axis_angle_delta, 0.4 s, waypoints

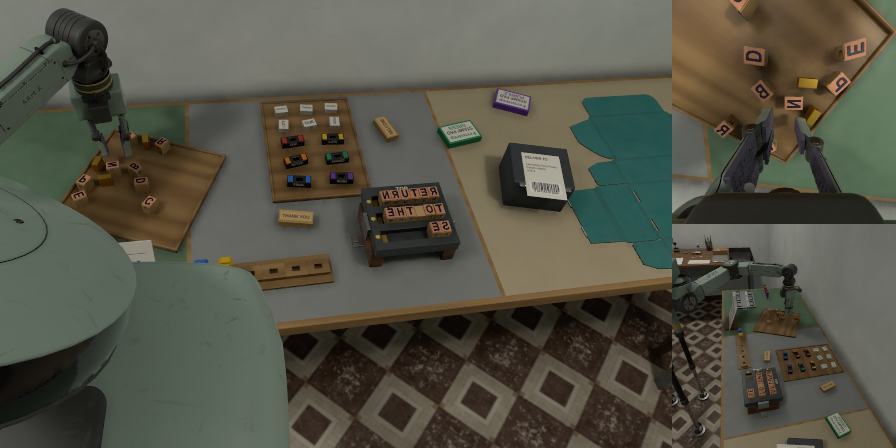R 781 99 56, 0 0 -100, -21 98 0, 27. Base. Camera -33 -188 865, 59 -12 -80, -11 -99 7

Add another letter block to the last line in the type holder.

position: -0.2 0.0 -2.4; rotation: 0.46 -0.74 -0.49 0.5
base: 0.0 0.0 0.0
